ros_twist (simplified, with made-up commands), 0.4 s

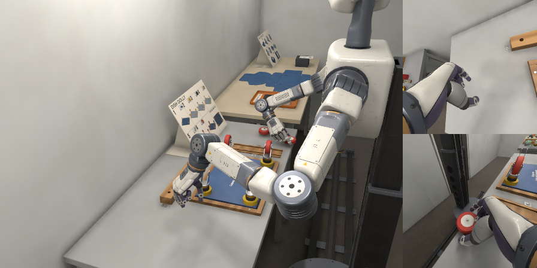R 288 -402 24, -61 -15 -78, -27 96 2, 51, tips 15 1 125, 15 92 126, 6 43 74, -10 40 66, -22 39 60. L 491 380 146, -21 -12 -97, -86 -46 25, 30, tips 15 -16 124, 15 -78 125, 6 -44 74, -10 -40 66, -21 -39 59. Base. Camera 88 1218 847, 35 -83 -44, -93 -37 -4

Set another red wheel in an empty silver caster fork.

right_twist: {linear: {x: 0.000, y: 0.000, z: 0.000}, angular: {x: 0.00, y: 0.00, z: 0.00}}
right_gripper: {position: 0.023}
right_thumb: {thumb_x: 0.000, thumb_y: 0.021, thumb_z: 0.000}
right_index: {index_x: 0.000, index_y: -0.024, index_z: -0.001}
right_middle: {middle_x: 0.000, middle_y: 0.000, middle_z: 0.000}
right_ring: {ring_x: 0.000, ring_y: 0.000, ring_z: 0.000}
right_little: {little_x: 0.000, little_y: 0.000, little_z: 0.000}
left_twist: {linear: {x: 0.000, y: 0.000, z: 0.000}, angular: {x: 0.00, y: 0.00, z: 0.00}}
left_gripper: {position: 0.030}
left_thumb: {thumb_x: 0.000, thumb_y: 0.000, thumb_z: 0.000}
left_index: {index_x: 0.000, index_y: 0.000, index_z: 0.000}
left_middle: {middle_x: 0.000, middle_y: 0.000, middle_z: 0.000}
left_ring: {ring_x: 0.000, ring_y: 0.000, ring_z: 0.000}
left_little: {little_x: 0.000, little_y: 0.000, little_z: 0.000}
cmd_vel: {linear: {x: 0.000, y: 0.000}, angular: {z: 0.000}}
